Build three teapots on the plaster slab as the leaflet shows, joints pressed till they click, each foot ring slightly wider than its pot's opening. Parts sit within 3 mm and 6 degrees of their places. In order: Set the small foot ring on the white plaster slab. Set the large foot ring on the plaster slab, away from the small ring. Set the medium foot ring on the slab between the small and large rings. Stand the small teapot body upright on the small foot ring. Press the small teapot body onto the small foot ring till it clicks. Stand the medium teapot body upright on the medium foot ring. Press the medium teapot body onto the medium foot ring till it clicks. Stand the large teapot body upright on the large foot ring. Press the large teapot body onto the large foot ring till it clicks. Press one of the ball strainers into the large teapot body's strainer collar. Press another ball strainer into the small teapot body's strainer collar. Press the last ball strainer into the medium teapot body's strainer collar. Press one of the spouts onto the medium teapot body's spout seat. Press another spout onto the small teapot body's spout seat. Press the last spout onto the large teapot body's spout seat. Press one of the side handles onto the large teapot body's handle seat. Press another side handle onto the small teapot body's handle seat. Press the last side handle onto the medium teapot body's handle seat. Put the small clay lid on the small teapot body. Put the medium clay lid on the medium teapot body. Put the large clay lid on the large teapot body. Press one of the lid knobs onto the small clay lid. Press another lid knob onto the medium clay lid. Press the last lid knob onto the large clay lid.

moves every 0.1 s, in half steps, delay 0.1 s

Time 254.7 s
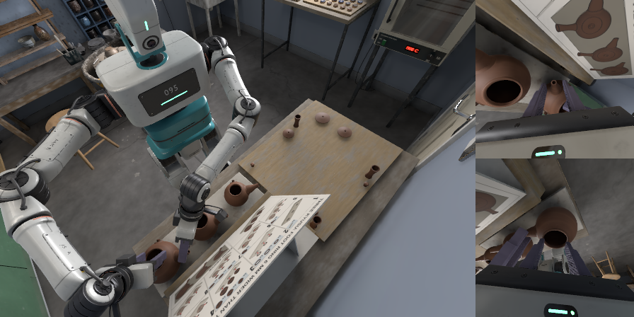C556 R422673278497591542400500494054e371600302 L444680281469584455501453412042e500626377

L557446558509520500500
L563454573513528500500
L568468582514532498500
L569478588516534499500
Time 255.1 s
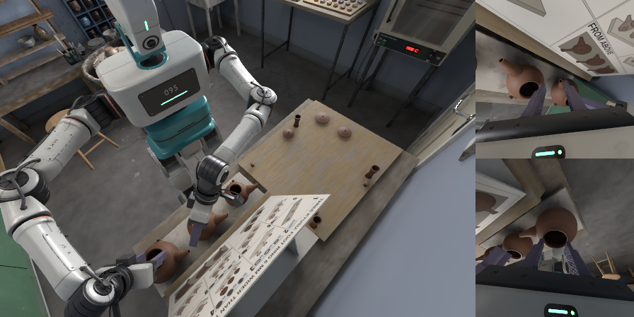C556 R422673278497591542400500494054e371600302 L454670290465586462492456410046e513622383

L570484592516536499500
L570488592516536499500
L570492592516536499500
L571496595516536499500
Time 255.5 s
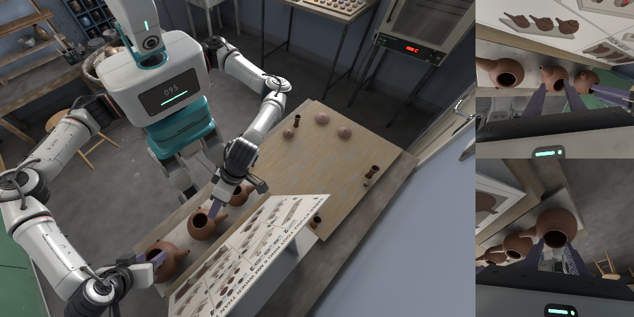C556 R422673278497591542400500494054e371600302 L471665312459590483466467412046e525621392

L571496595516534499500
L571498595516534499500
L571500595517536497500
L573502594517536497500e527488537
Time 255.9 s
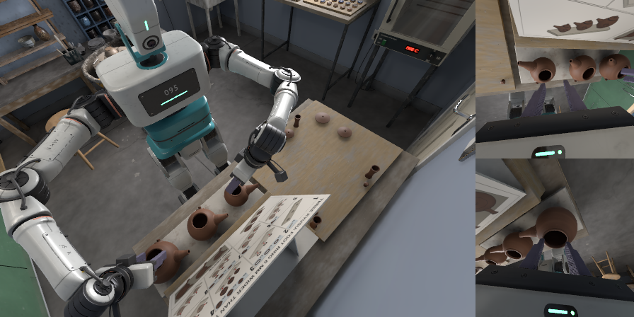C556 R422673278497591542400500494054e371600302 L486663333458591503444477420046e533620401

L573504594516536499500e532466541
Re498506499 L572504596516536499500e530454545
L573506594517534497500e524454544
L572506591516534499500e519450544
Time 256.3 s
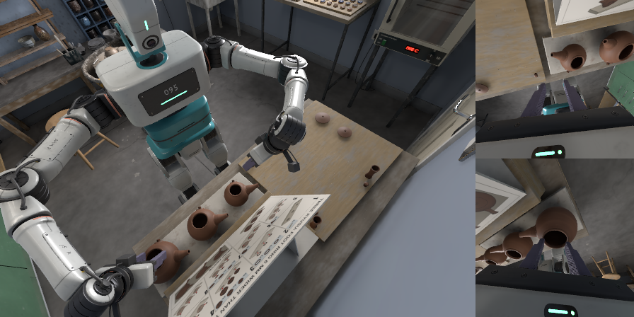C556 R422673278497591542400500494054e371600302 L502664354463590523425486436046e539614411

L574508592516534499500e515452543
L574510592514534498500e513456543
L574512592514534498500e509456542
L572512591515534496500e505456537
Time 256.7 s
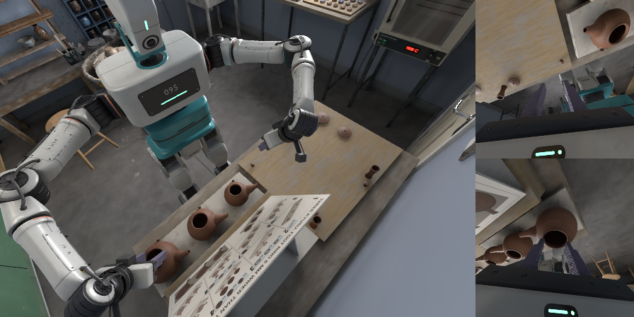C556 R422673278497591542400500494054e371600302 L516665372471587539412492453046e543604421

Re502496501 L572514591517534497500e505470536
L573518589516534499500e510492540
L574522587514534498500e513506543
L571526588514534498500e514514546
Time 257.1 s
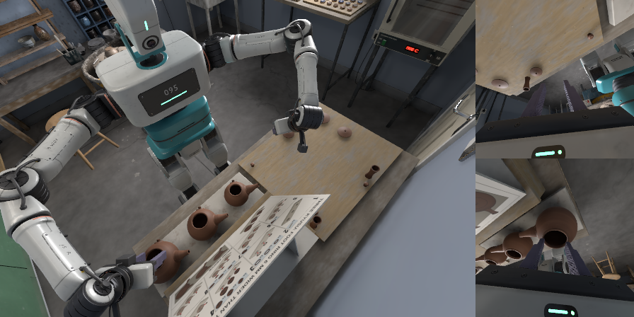C556 R422673278497591542400500494054e371599302 L534669394486582556402498479046e545598430

L570530586514534498500e512514545
L569540583514534498500
L564546576514534498500
L544548556512528497500
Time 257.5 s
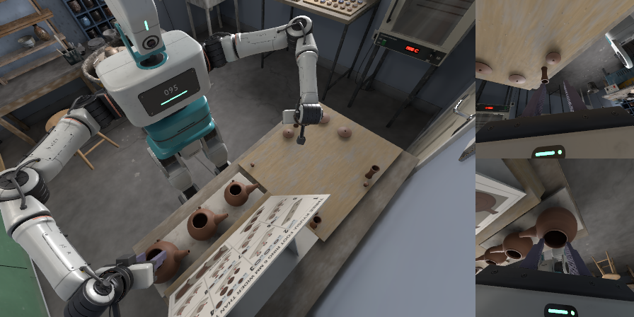C556 R422673278497591542400500494054e371599302 L549676414503575566400500505046e548601441

L524542533508520497500
L511524514
L503508504
L501502498500500500500
